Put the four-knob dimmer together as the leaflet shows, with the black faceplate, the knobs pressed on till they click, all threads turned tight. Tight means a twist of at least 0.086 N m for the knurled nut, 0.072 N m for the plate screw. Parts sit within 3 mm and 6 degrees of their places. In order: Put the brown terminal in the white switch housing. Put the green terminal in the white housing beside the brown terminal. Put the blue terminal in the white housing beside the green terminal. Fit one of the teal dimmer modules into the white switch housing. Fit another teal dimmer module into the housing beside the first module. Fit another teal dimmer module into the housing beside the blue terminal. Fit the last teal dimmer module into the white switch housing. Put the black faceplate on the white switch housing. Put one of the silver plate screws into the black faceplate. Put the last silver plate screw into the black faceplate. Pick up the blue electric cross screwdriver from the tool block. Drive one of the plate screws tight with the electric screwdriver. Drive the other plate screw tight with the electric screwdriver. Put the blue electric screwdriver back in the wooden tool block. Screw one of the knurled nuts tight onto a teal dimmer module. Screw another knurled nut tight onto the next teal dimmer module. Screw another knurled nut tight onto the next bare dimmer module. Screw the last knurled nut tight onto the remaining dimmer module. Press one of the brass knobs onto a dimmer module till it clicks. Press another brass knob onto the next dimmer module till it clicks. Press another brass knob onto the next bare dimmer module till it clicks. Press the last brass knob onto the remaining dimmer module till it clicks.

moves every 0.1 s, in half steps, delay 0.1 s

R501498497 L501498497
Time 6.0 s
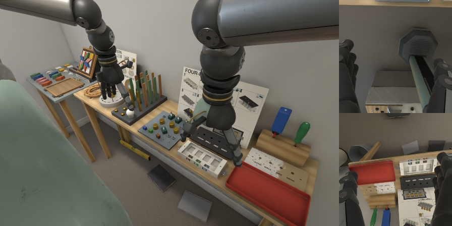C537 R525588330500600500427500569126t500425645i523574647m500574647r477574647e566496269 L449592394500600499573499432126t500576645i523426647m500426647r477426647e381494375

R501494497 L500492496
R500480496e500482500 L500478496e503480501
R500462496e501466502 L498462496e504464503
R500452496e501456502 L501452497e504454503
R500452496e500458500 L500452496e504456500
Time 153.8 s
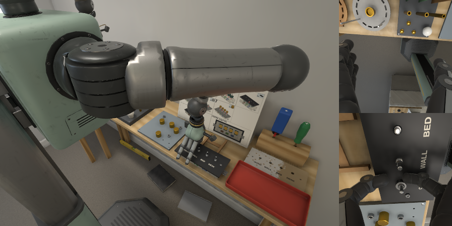C537 R525658388500600500435500424021t500480629i523600631m500518631r477602629e560541340 L407577479500600499577499436126t500576645i523426647m500426647r477426647e342481451

R464498517e492506526
R490498487e503500492
R504500476m500496500
Rm500498500
hold
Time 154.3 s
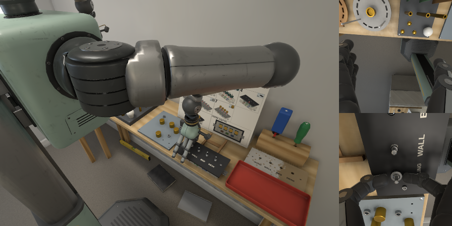C537 R520658390501600500436500424020t500480629i523600631m500518631r477602629e559542344 L407577480500600499577499436126t500576645i523426647m500426647r477426647e342482450

R501498497m500501500
Rm500501500
hold
hold
hold
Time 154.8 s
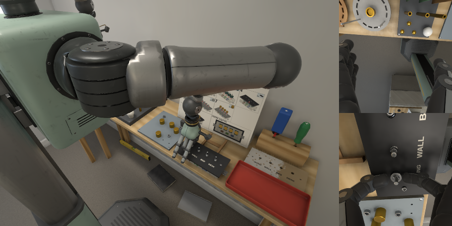C537 R520658390500600500435500424020t500480629i523600631m500518631r477602629e559542344 L407577480500600499577499436126t500576645i523426647m500426647r477426647e342482450

R501498497
hold
R499498498
hold
R494498501
R484500503
R483500497
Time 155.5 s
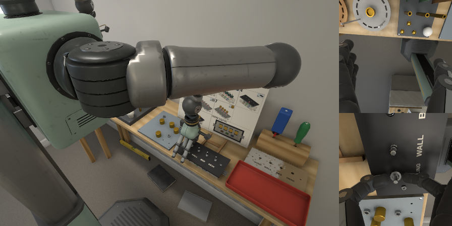C537 R519657390500600500435500424020t500480629i523600631m500518631r477602629e559542344 L407577480500600499577499436126t500576645i523426647m500426647r477426647e342482450

R493498486
R508498474
R520500467
R524502476
R519502502t500503499
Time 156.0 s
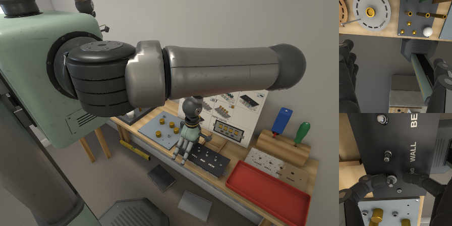C537 R521657386501600500436500424023t500478630i523600631m500518631r477602629e560542341 L407577480500600499577499436126t500576645i523426647m500426647r477426647e342482450

R512500525
R501498530t500501500
R491498528
R478498533
R482500517m500495499
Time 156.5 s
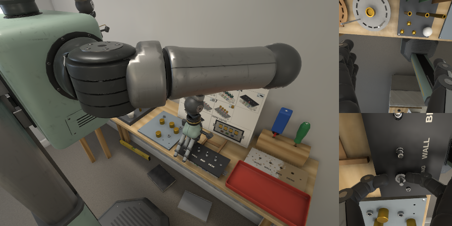C537 R522658391500600499436499423024t500481629i523600631m500522632r477602629e559542344 L407577480500600499577499436126t500576645i523426647m500426647r477426647e342482451

R496502486
R503502470500480500500m500494498e509490481
R503502479500440500500e505484496
R501500493500414500500e499482512
R499498498500406500500e499498503
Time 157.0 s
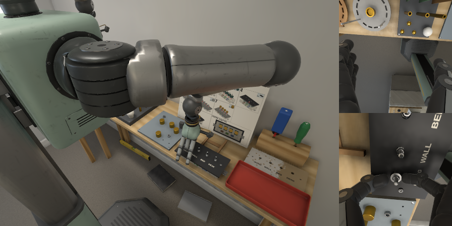C537 R520658390501600500461500408018t500481629i523600631m500516630r477602629e559541345 L407577480500600499577499436126t500576645i523426647m500426647r477426647e342481451

R500498500500408500500m500500501
R499500498500406500500m500501500
R499498498500426500500e500502500
R499498498501468502500m500501500
hold
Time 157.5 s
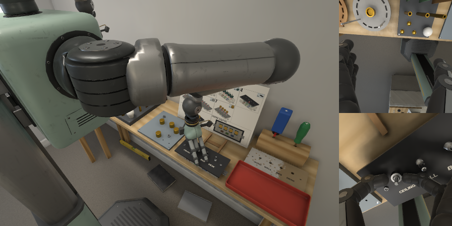C537 R520658390500600500536499407019t500481629i523600631m500517630r477602629e559540345 L407577480500600499577499436126t500576645i523426647m500426647r477426647e342481451

R501500497500500500500
hold
Rt500504499i500502498m500497500
Rt500505499m500495500
hold
Rt500504500m500501500
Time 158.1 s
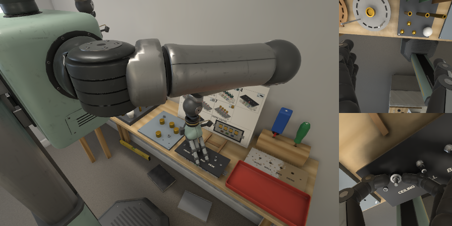C537 R520658390500600500536500407016t500483629i523600632m500516631r477602629e559541345 L407577480500600499577499436126t500576645i523426647m500426647r477426647e342481451

Rt500501499m500495498
Rt500506496i500500499m500486492r500495504
Rt500511492i500497503m500478486r500494505
Rt500512492i500494505m500479486r500494505
R499498498500524500500t500513492i500493505m500478486r500494505
R499498498500568500500i500492506r500494505
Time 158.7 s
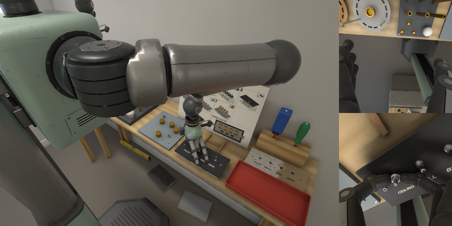C537 R520658390500600499534499406012t500485628i523598634m500514630r477598633e559540345 L407577480500600499577499436126t500576645i523426647m500426647r477426647e342481451

R499500498502600499500i500493505r500493505
R497500499502610499500i500493505r500493504e502520486
R497500499503610501500r500494504
R500500500503610501500i500494504r500493504
R500500500502586499500r500493504
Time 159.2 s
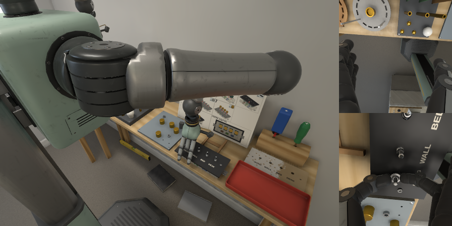C537 R520658390500600499445499417012t500485629i523590640m500514630r477588640e559545342 L407577480500600499577499436126t500576645i523426647m500426647r477426647e342481451

R500500500502542499500
hold
Ri500498501r500497501
hold
Rt500507496i500499500m500488494r500499500
R500498500t500500501i500502499m500499500r500502499
Rt500499500i500502499m500501500
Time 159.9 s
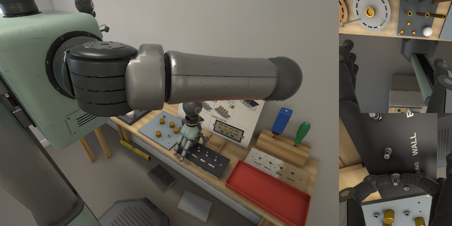C537 R520658390500600500423500436012t500485629i523585642m500514631r477580644e560548339 L407577480500600499577499436126t500576645i523426647m500426647r477426647e342481451

hold
Rt500498500m500501500r500501500
Rt500498500
Rt500495500i500501500m500504500r500501500
Ri500508495m500505500r500510494
Ri500511492m500504499r500513492
Rm500501500r500516489
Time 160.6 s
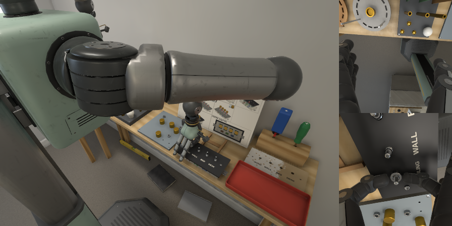C537 R520658390500600500423500436022t500480629i523591639m500519631r477587641e560548339 L407577480500600499577499436126t500576645i523426647m500426647r477426647e342481451

R497488499i500507494e500488509
R497470504i500504496r500507494
R485466525i500504496r500504496
R469482556498500501500i500507493r500503497
R454494581i500508493r500504496
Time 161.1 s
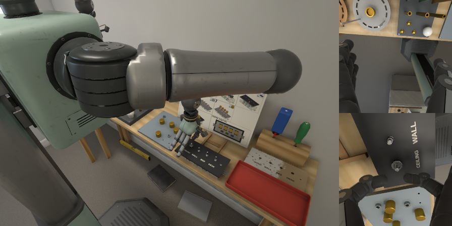C537 R519653393500600500423500436023t500479629i523596635m500520631r477599632e559544342 L407577480500600499577499436126t500576645i523426647m500426647r477426647e342482450

R450500587498500501500r500503498
R449502590499500503500i500504496
R451502589i500503497r500504496
R451500589r500502498e441506587
R453502588499500503500i500504496e437504582
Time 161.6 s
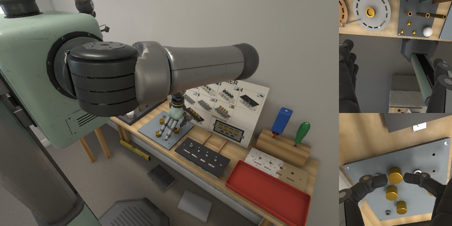C537 R504653419498600498423498436023t500479629i523600631m500520631r477602630e548548366 L407577480500600499577499436126t500576645i523426647m500426647r477426647e342482450

R454502590
R453502588
R456502585500500500500
R456504585
R462508575501500502500
